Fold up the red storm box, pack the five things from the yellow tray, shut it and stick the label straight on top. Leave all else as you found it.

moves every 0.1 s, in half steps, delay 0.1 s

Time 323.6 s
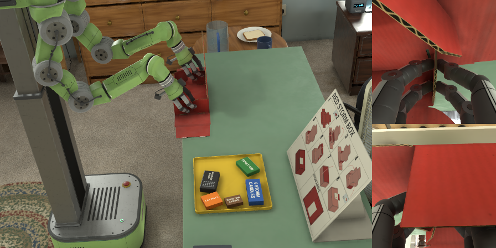C536 R479787669554584501499500600000t518490645i518506643m482508644r482493644e374750643 L489782724549587491517500599000t518509646i518493647m482493646r482507647e385750738

Lt500502499i500498499m500498499r500502499
Lt500503500i500498500m500498500r500503500
Lt500508500i500491500m500491500r500509500
Lt500513500i500486500m500487500r500513500
Lt500516500i500482500m500483500r500517500
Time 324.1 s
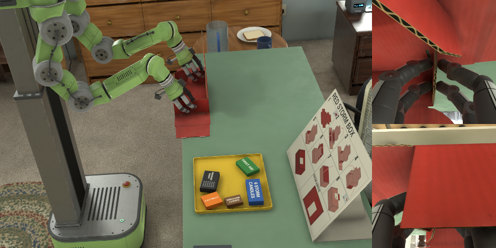C536 R479787669554584501499500600000t518490645i518506643m482508644r482493644e374750643 L489782724549587491517500599008t518513646i518489647m482489646r482512647e385750738

Lt500516500i500482500m500483500r500517500
Ri500495497 Lt500510500
Lm500493500
hold
Ri500495498
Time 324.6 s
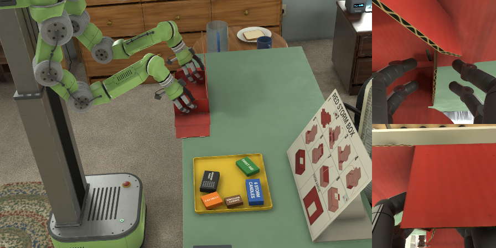C536 R479787669554584501499500600000t518490645i518506643m482508644r482493644e374750643 L489782724549587491517500599049t518533646i518468647m482468647r482532647e385750738

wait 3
L500498500
L497482500
Re503498500 L491444502e513496497
L484420502498494504500
L479428506490482510500
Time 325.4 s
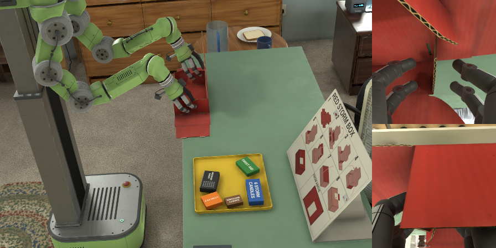C536 R479787669554584501499500600000t518490645i518506643m482508644r482493644e374750643 L488775724549587491517500599050t518533646i518467647m482467647r482533647e386749738

L476456511482466519500
L477482523475450527500
L480496530471442532500
L481502537470438533500
L480502540468438534500
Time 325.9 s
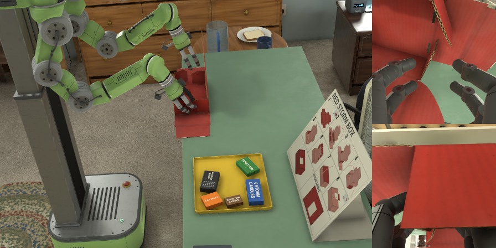C536 R479787669554584501499500600000t518490645i518506643m482508644r482493644e374749643 L482768729534593490477519596050t518533646i518467647m482467647r482533647e391744739

L482504539468438534500
L488506537470438533500
L493510530473438533500e525474519
L498516524474436532500e526480518
Re504502502 L503528518479434531500
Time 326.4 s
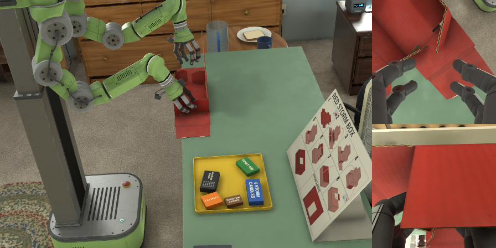C536 R479787669554584501499500600000t518490645i518506643m482508644r482493644e374749643 L479770738514596477425526561050t518533646i518467647m482467647r482533647e397736743

L507538515481432532500
L506540511483434533500
R499506498 L505538496485440529500
L502540460487456520500
L499534430490474510500
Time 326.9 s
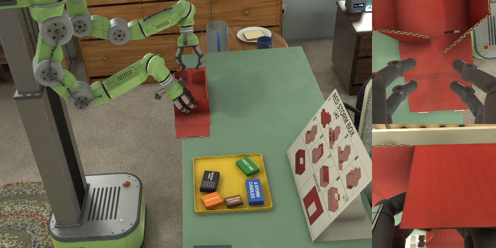C536 R479787669554584501499500600000t518490645i518506643m482508644r482493644e374750643 L480780739503594466400506507050t518533646i518467647m482467647r482533647e403733747

Ri499495498r499506498 L498520418494488502500
Ri499495498 L499508430
Ri499495498r499506498 L498504458
Ri499495498r499506498 L499502486500502500500
Ri499495498r499506498 L499500498
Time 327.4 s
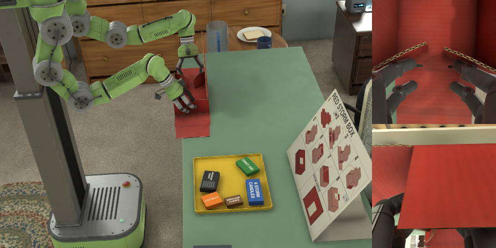C536 R479787669554584501499500600000t518490645i518506643m482508644r482492644e374750643 L480784725504593463400504498049t518533646i518467647m482467647r482533647e401735742

Ri499495498r499506498 Lt500501501
Ri499495498r499506498
Ri499495498m499492497r499506498 L498500481
Ri499495498m499492497r499506498 L499502456i500499500
Ri499495498m499493497r499506498 L499504440
Ri499495498m499493497r499506498 L500504437
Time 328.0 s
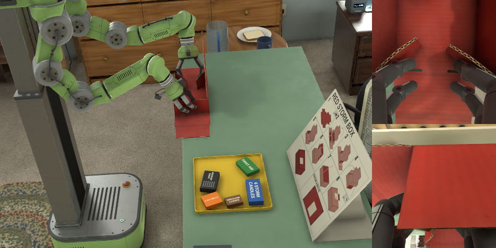C536 R479787669554584501499500600000t518490645i518506643m482507644r482492644e374750643 L480784721504593463400503499049t518533647i518468647m482467647r482533647e401735741

Ri499495498m499493497r499506498 L499502456
Ri499495498m499493497r499506498 L499500478
L499498511
L499494541t501500499
L499492561
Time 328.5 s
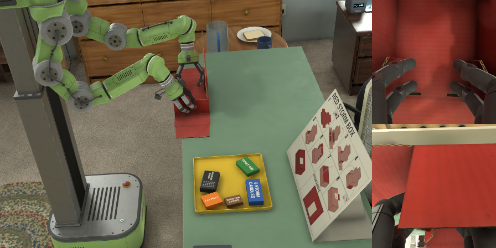C536 R479787669553584501499500600000t518490645i518506643m482507644r482492644e374750643 L480785713504593464400503499050t518533647i518467647m482467647r482533647e401735739

L498490567
L491480567509510498500i500498500
L483458566523528497500
L479456564526544491500t499500500i500499500
Re503498500 L483474561513556485500i500501500e500504513
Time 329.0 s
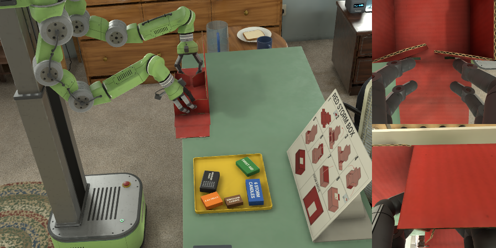C536 R479787669553585501499500600000t518490645i518506643m482507644r482492644e374750643 L479780730502595469400505508051t519533646i518466647m482467647r482533647e401732743

Ri499495498m499493497r499506498 L488490560501562484500
Ri499495498m499493497r499506498 L492494562495564484500
Ri499495498m499493497r499506498 L492496559493562480500
Ri499495498m499493497r499506498 L490500553491562479500
Ri499495498m499493497r499506498 L490502543490562477500
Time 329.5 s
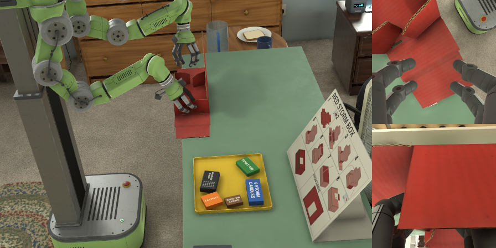C536 R479787669553585501499500600000t518490645i518506643m482507644r482492644e374749643 L475776746502596471420519557050t518533646i518467647m482467647r482533647e401734748

Rt501503499i499495498m499493497r499506498 L488504534486560475500
Ri499495498m499493497r499506498 L486508528485560474500
Ri499495498m499493497r499506498 L485510527485560474500
Ri499495498m499493497r499506498 L484512525485560474500
Ri499496498m499493497r499506498 L484514525485558474500
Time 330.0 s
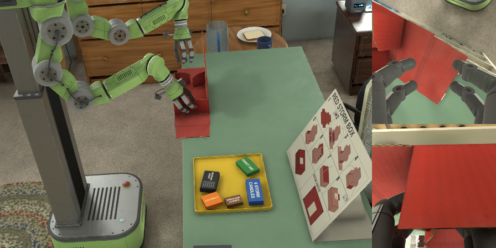C536 R479787669553584501499500600000t519490645i518506643m482507644r482492644e374749643 L473778755503591458467541585050t518533646i518467647m482467647r482533647e400736753

Ri499496498m499493497r499506498 L489510519489544479500
Ri499496498m499493497r499506498 L493506508
Ri499496498m499493497r499506498 L497500500499506498500
Ri499496498r499507497
Ri499496498
